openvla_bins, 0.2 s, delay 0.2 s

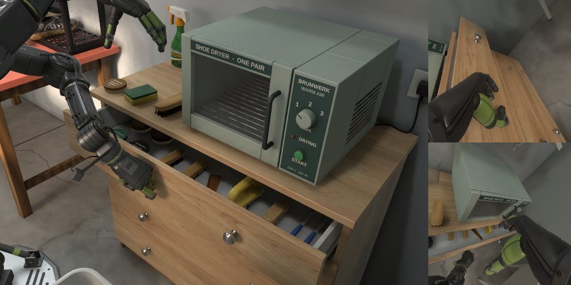R -179 -222 895, -4 83 55, 99 -3 11, 96, tips 15 -12 123, 21 106 124, 4 106 125, -13 107 122, -28 104 102. L -206 145 1131, 9 57 81, -86 -36 35, 22, tips 16 -21 106, 17 -73 108, 6 -44 74, -9 -40 66, -21 -38 58. Camera 773, 4 -83 -55

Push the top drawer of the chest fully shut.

128 128 128 128 128 128 255 128 128 128 128 128 128 128 128 128 128 128 128 128 128 128 143 121 147 135 133 125 59 128 128 128 128 128 128 128 128 128 128 128 128 128 128 128
